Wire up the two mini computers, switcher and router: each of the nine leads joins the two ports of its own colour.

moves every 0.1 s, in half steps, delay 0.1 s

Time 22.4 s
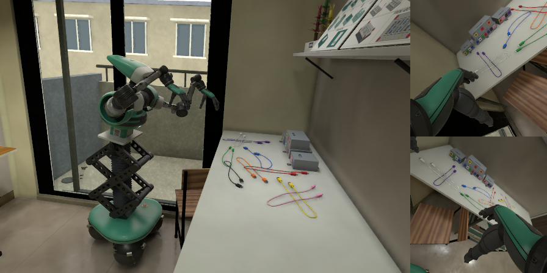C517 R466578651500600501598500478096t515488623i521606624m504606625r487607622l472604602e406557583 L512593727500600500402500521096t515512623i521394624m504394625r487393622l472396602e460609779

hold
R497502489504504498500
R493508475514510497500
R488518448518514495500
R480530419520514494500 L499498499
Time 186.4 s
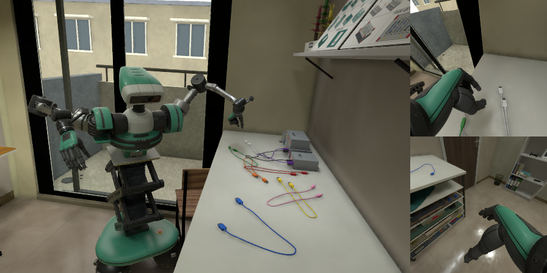C517 R380614515546588509519500402096t515488623i521606624m504606625r487607622l472604602e294577594 L562609677540588525552500415013t515472624i515434626m506456574r490460566l479460559e494548694

B500500500
Lt500502500i500498500
Lt500511502i499487502
Lt500525502i500476501
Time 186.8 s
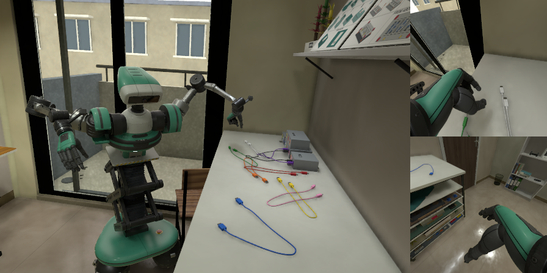C517 R379614514546588509519500402096t515488623i521606624m504606625r487607622l472604602e293577594 L561609676540588525552500415013t515473624i515433626m506456574r490460566l479460559e493548693

Lt500530500i500471499m500501501
Lt500528496i501475496
hold
hold
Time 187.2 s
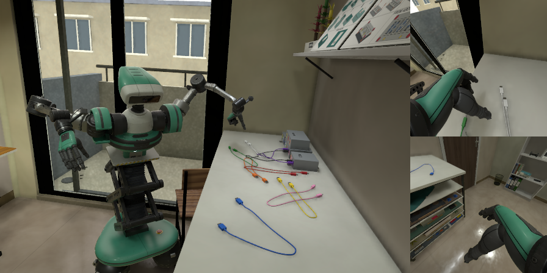C517 R379614514546588509519500402096t515488623i521606624m504606625r487607622l472604602e293577594 L561609676540588525552500415061t515504625i515400626m506457575r490460566l479460559e493548693

hold
hold
R499508499 L499506499
R501524499501500501500e504520498 L501522499501500501500e501518490
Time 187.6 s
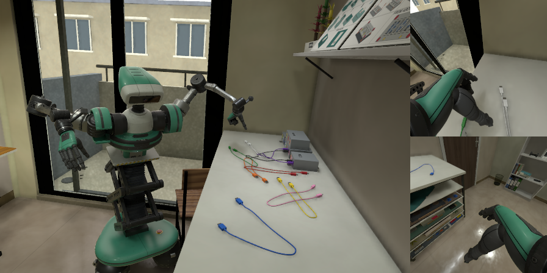C517 R380614514546588509519500402096t515488623i521606624m504606625r487607622l472604602e293577594 L561609676540588525552500415070t515512623i515399625m506457575r490460566l479460559e493548693

R503542497e508542500 L503540497e497534483
R504550496e510556504 L504548496e492544482
R501538499e509556508 L501538499e487542488
R497524503e507554510 L497526503e483536492
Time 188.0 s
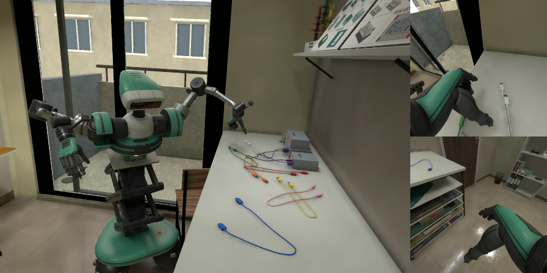C517 R380622513545588510519501402096t515488623i521606624m504606625r487607622l472604602e295584594 L562617676539588525552501415070t515512623i515399625m506457575r490460566l479460559e493554691

R495506506499500499500e502536510 L495510506499500499500e484520496
L496498504499500499500
R499496501
hold
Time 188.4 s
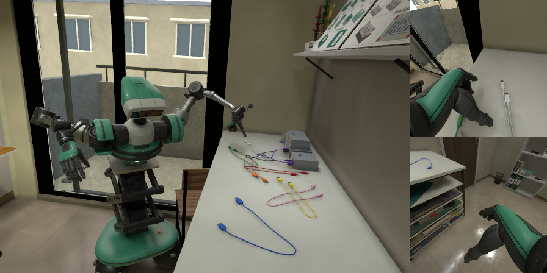C517 R380625514546588509519500402096t515488623i521606624m504606625r487607622l472604602e295592596 L561620676540588525552500415070t515512623i515399625m506457575r490460566l479460559e490559690

hold
L501502499500498500500t501498501i499500500
R500500500 L503502500501490499500t500487502i499505500e513510501
L504502501501482499500t500484501i500511500
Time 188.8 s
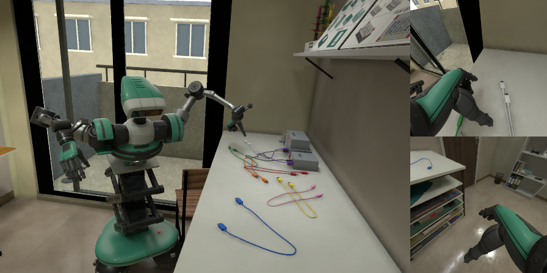C517 R380625514546588509519500402096t515488623i521606624m504606625r487607622l472604602e295592596 L561621676540588525553500415069t515512623i515399625m506457575r490460566l479460559e490559690

L509504503503474497500t500486497i501511497
L513506504503468497500t500489490i500511490
L516508506503466497500t501488484i501511483
L522510509504466496500t501491486i501510486
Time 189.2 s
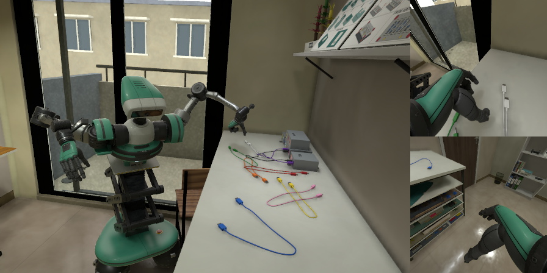C517 R380625514546588509519500402096t515488623i521606624m504606625r487607622l472604602e295592596 L563621677536587533567500426042t515493620i515414621m506457575r490460566l479460559e496561687

L525512512506466497500t501489492i501510493
L527516515504466498500t500494498i499500500
L529518516503466497500t500494498i501505498m500500498r500500499l500500499
L529518516506466497500t500501499i501503499m500500499r500500501l500501500e541522470
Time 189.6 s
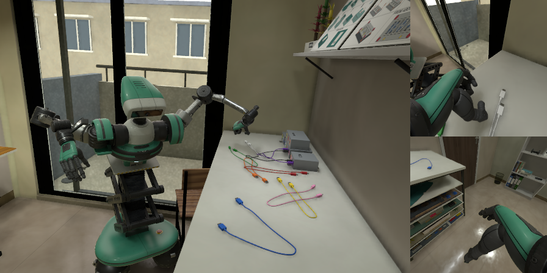C517 R380625514546588509519500402096t515488623i521606624m504606625r487607622l472604602e295592596 L568624680528585545584501446024t517480607i516426608m506457575r490460566l479460559e505565681

L528518517506468497500t501499500i501506500e538518459
L528520520504468498500t500499501i500503501m500500501e536520455
L525524520504466498500t500498500i500502500e538528456
L523524522506466497500t500497500e537534460
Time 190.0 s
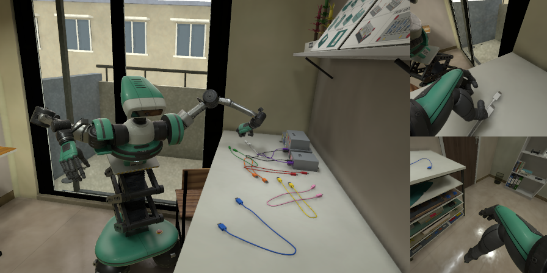C517 R380625514546588509519500402096t515488623i521606624m504606625r487607622l472604602e295592596 L573628684517583553595501469019t517478607i517431608m506457574r491460566l479461559e514570673

L518524522504468498500t500495498i501507497m500500498r500500498l500499499e534538466
L514522521506470500500t500499500i500501500m500499500r499500500l500499500e532542475
L509518517504474498500t500498500i500501500r499500500e526534478
L503518514503480500500t500501501i499497502m500500501r500500501l500500501e519526474
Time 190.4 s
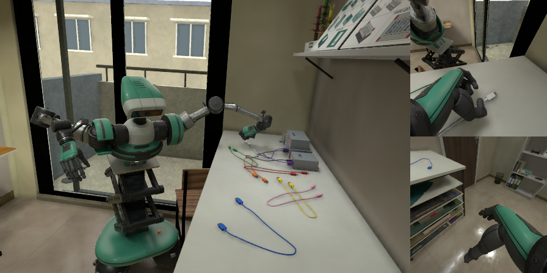C517 R380625514546588509519500402096t515488623i521606624m504606625r487607622l472604602e295592596 L577633688504581559600500493013t517474606i518435606m506457573r490460565l479461559e522578665

L502508507
L501502501501498499500i500498500
hold
L499498501500500500500
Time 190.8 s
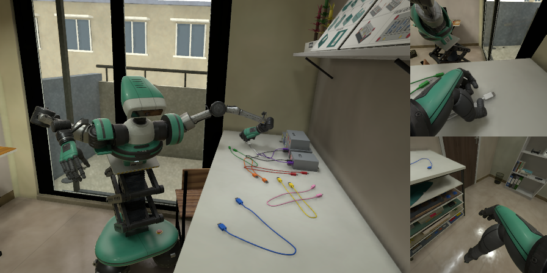C517 R380625514546588509519500402096t515488623i521606624m504606625r487607622l472604602e295591596 L578635690498580560600500502016t517475607i517432608m506456574r490460566l478461560e524582662

hold
L499502501
L498516511
L498528523
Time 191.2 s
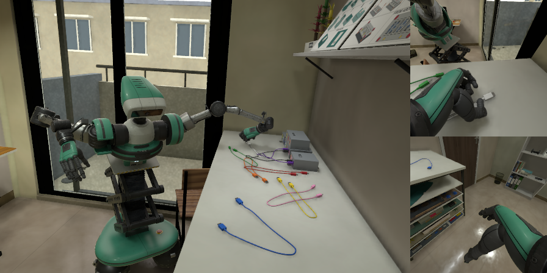C517 R380625514546588509519500402096t515488623i521606624m504606625r487607622l472604602e295591596 L578635690498580560600500502016t517475607i517431607m506456574r490460566l478461560e524582662

L500532527
L500528524
L499522518
L498518514
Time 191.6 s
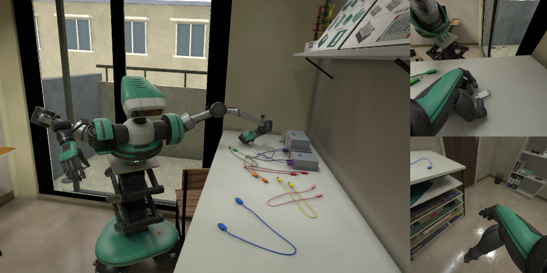C517 R380625514546588509519500402096t515488623i521606624m504606625r487607622l472604602e295591596 L577641695498580560600500503016t517475607i517431607m506456574r490460566l478461560e525584664

L497512509
L500508506
hold
L502508504
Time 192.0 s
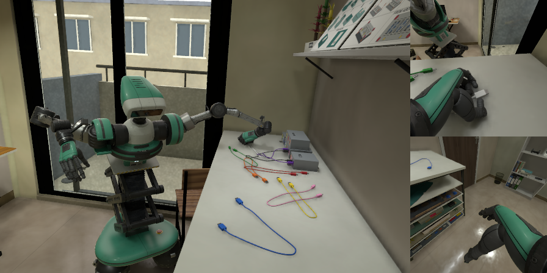C517 R379625514546588509519500402096t515488623i521606624m504606625r487607622l472604602e295591596 L577643697498580560600500503016t517475607i517431607m506456574r490460566l479461559e525585665

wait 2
L502504504t501495500i500505500
L502500504
Li501505500
Li500505500
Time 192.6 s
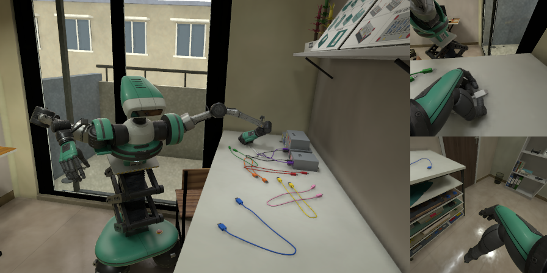C517 R380625514546588509519500402096t515488623i521606624m504606625r487607622l472604602e295591596 L577643697498580559600500503011t517471607i517435608m506457574r490460566l479461560e525585666

Lt500499500i501505500
Lt500498500i500503500
L500502500500500500500t500497500
Lt500499500
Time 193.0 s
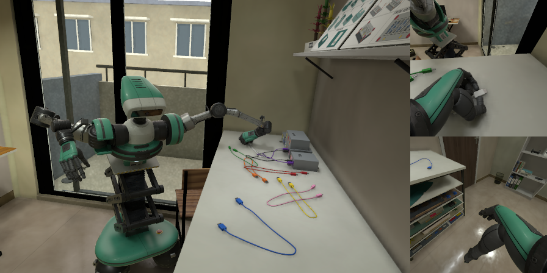C517 R380625514546588509519500402096t515488623i521606624m504606625r487607622l472604602e295591596 L577643697498580560600500503006t518469607i518440608m506457574r490460566l479461560e525585666

Lt500499498i500503498m500500499r500500499l500500499
L500500500t500497497i501506497m500500497r500500497l500500497
L500492500t500495497i501506497m500500497l501500497
L501482501m500500497r500500497
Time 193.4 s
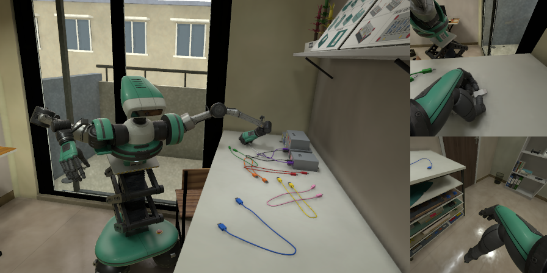C517 R380625514546588509519500402096t515488623i521606624m504606625r487607622l472604602e295591596 L577643697498580560600500503004t518468606i518441607m506457572r490460564l479461558e525585666

L503466497500506500500t500497499i501505498m500500497r500500497l501499498
L505454494500512500500t500499500i500503499m500500497r500500497l500500498
L510454495501522499500m500500497r500500497l500500498
L514460499503532500500m500499498r500499498l500499498
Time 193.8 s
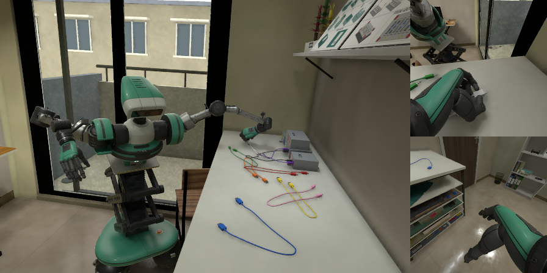C517 R380625514546588509519500402096t515488623i521606624m504606625r487607622l472604602e295591596 L578636697502580560600500496004t518467606i518440608m506456568r490460561l479460555e524581665

L520464502501536501500l500499499
L527468503500536500500m500500501
L533474506501536499500r499499501l500500501
L536478509501538499500
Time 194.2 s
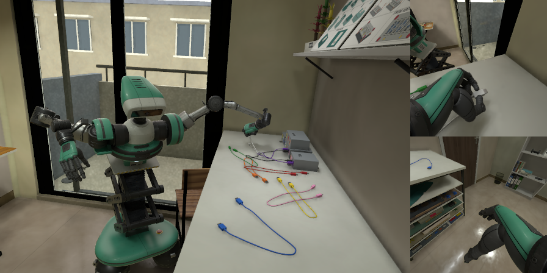C517 R380625514546588509519500402096t515488623i521606624m504606625r487607622l472604602e295591596 L584628697518580558595500470004t518467606i518440608m506456567r490459559l479459554e520574663

L537480510500538500500
L541482511500536500500
L544488514501536499500
L547494514501536499500
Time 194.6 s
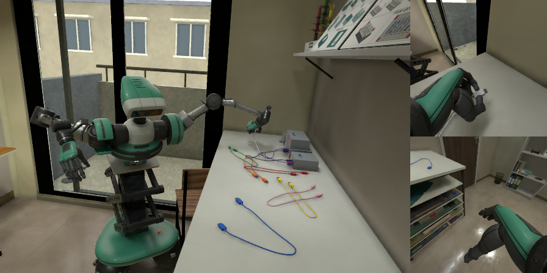C517 R380625514546588509519500402096t515488623i521606624m504606625r487607622l472604602e295591596 L593625699533580551584500445004t518467606i518440608m506456568r490459560l478459555e517571664

L549496515501536499500
L550498516501538499500
L550502516499538499500
L552504515499538499500i501504498m500500499r500500499
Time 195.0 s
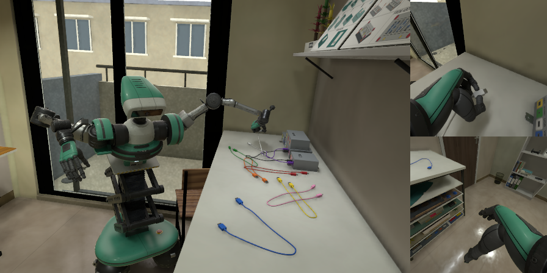C517 R380625514546588509519500402096t515488623i521606624m504606625r487607622l472604602e295591596 L604624702546579540565501424004t518467606i518440608m506456568r490459560l478459555e517571666

L552508515500536497500t500498499i501505498l500500499
L550512516501536499500m500500498r500499498
L550514516501538499500
L550516516500538497500l501500499
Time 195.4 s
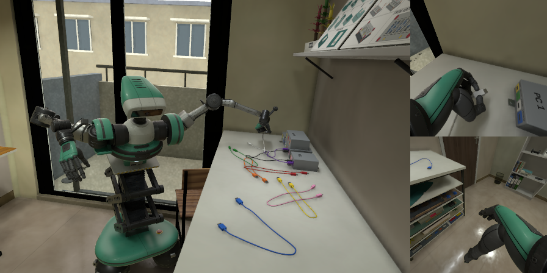C517 R380625514546588509519500402096t515488623i521606624m504606625r487607622l472604602e295591596 L616626705555579526542501409004t518467606i518441608m507456566r490458559l478459554e517573670

L547520514500536497500
L544522514500536497500
L541526511499538499500m500500501
L539528511499536499500t500499499i501504498r500500501l500500501
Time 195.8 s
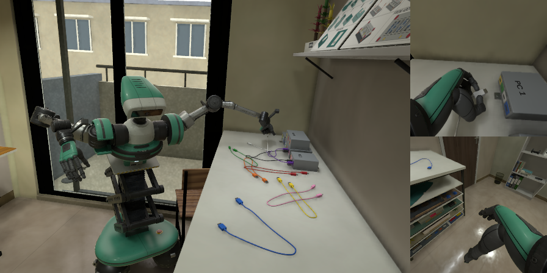C517 R380625514546588509519500402096t515488623i521606624m504606625r487607622l472604602e295591596 L626631707561579510516500401004t518467607i518441608m507456566r490458558l479459553e518576675

L533528509500536497500
L528530505500534497500m500500501
L520526502499528499500l501501501
L514520502500520500500m500500501r500501501
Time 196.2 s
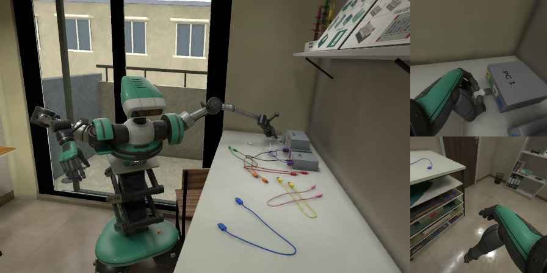C517 R380625514546588509519500402096t515488623i521606624m504606625r487607622l472604602e295591596 L633637708561579494490500401004t518468607i519441608m506456567r490458559l478459554e518581681

L506510503501510499500
hold
L500498500
hold
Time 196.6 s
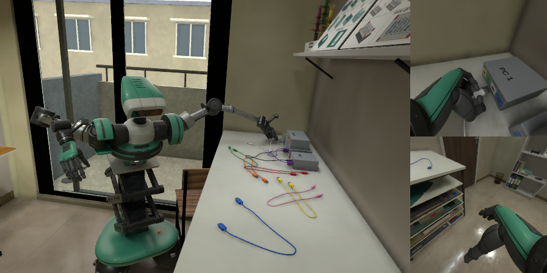C517 R380625514546588509519500402096t515488623i521606624m504606625r487607622l472604602e295591596 L635639708561578490483500401004t518468607i519441608m506456568r490459560l479460555e518583683

L501500501500502500500
L507498501500506500500
L510494501500510500500
L513492501499512499500
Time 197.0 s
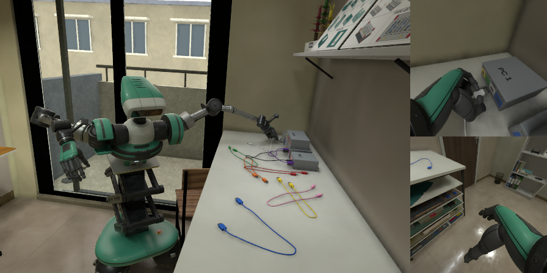C517 R380625514546588509519500402096t515488623i521606624m504606625r487607622l472604602e295591596 L636639708561579488480500402004t518468607i519441608m506456568r490459560l479460555e518583684

L514492499499512499500
L511496500
hold
L503500500
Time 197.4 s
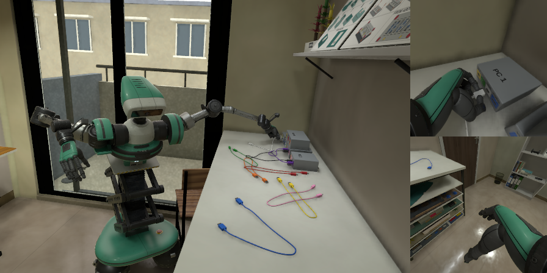C517 R380625514546588509519500402096t515488623i521606624m504606625r487607622l472604602e295591596 L638638707560578484474500403004t518468607i519441608m506456568r490459560l479460555e519586685

L503500500
L504500501
L504498501
L506500500
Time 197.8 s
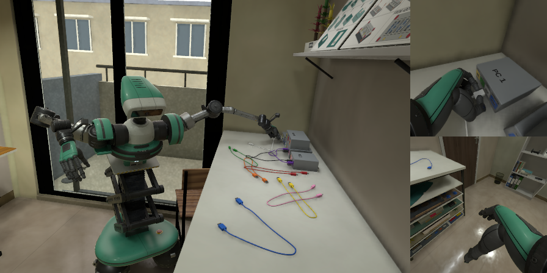C517 R380625514546588509519500402096t515488623i521606624m504606625r487607622l472604602e295591596 L639638707560578484474500403004t518468606i519441608m506456568r490459560l479460555e519587685

L506500500
L506500500
hold
hold
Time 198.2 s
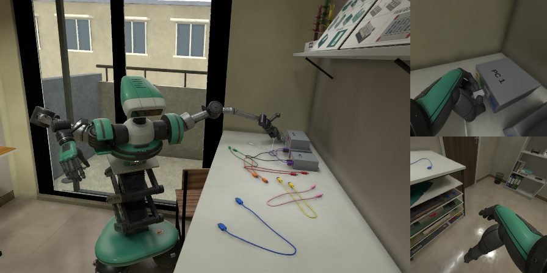C517 R380625514546588509519500402096t515488623i521606624m504606625r487607622l472604602e295591596 L639638707560578484474500403004t517468606i519441608m506456568r490459560l479460555e520588685

Lt500498499
Lt500497499i500505498
L501502501506498500500t501493497i501509496m500500499r500499499l500499499
L500504500508496500500t501488494i502513493m500499498r500499498l500499498
L500504497497496500500t502488494m500500497r500499497
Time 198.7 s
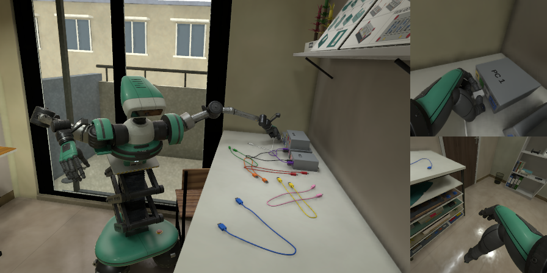C517 R380625514546588509519500402096t515488623i521606624m504606625r487607622l472604602e295591596 L639638707560578485475501403004t517468607i518441608m506456567r490459560l479460554e520588684

L500502497483496503500m500500497l500499498
L503502500485498502500m500499498r500499498
L503502503l500499499
L501498501510500498500
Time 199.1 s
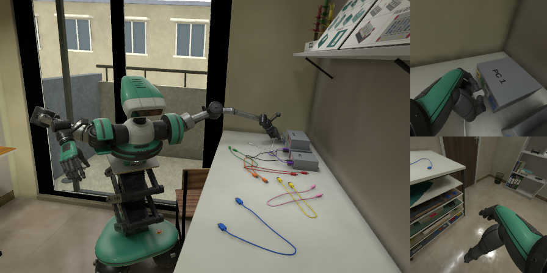C517 R380625514546588509519500402096t515488623i521606624m504606625r487607622l472604602e295591596 L639638707560578482477495403004t518468607i518442608m507456564r490458557l478458552e520589685

L503496500521500498500
L504500498
L504502498503500500500
L504502501494500500500
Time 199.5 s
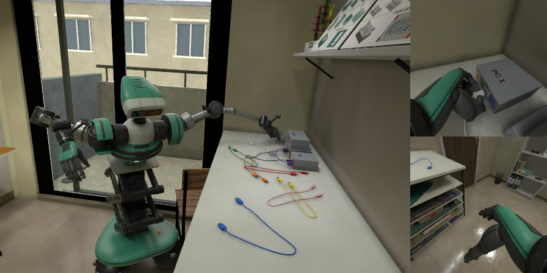C517 R380625514546588509519500402096t515488623i521606624m504606625r487607622l472604602e295591596 L639638707561579489477504403004t518468607i518442608m506455564r490457557l478458551e521587683

L504500501492500500500
hold
hold
L503502500499500501500
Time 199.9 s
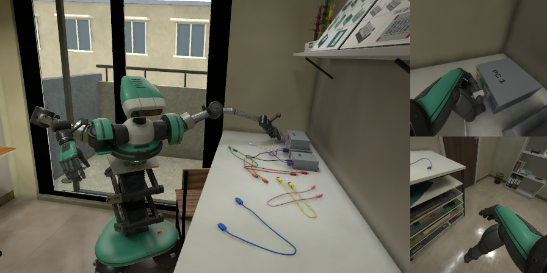C517 R379625514546588509519500402096t515488623i521606624m504606625r487607622l472604602e295591596 L639638707561578486477500403004t517468607i518442608m506455564r490457557l478458551e521588684

hold
hold
hold
L503498500493500502500t502487493i503513492m500500499l500500499
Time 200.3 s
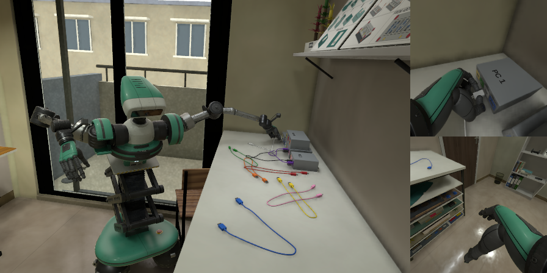C517 R380625514546588509519500402096t515488623i521606624m504606625r487607622l472604602e295591596 L639638707560578486477500403004t517468607i518442608m506455564r490457557l478458551e521588684

L503498500489500500500t502486493
L503502500504500498500
L503504500523500496500
L504500498520502496500i503514492
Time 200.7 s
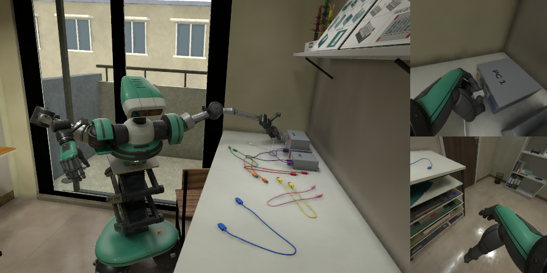C517 R380625514546588509519500402096t515488623i521606624m504606625r487607622l472604602e295591596 L639638707561578485478498403004t517468607i518442608m507455563r490457556l478458551e521589684

L504496498506504500500
L504500501486502503500
L504506501475498504500
L506504500487498502500
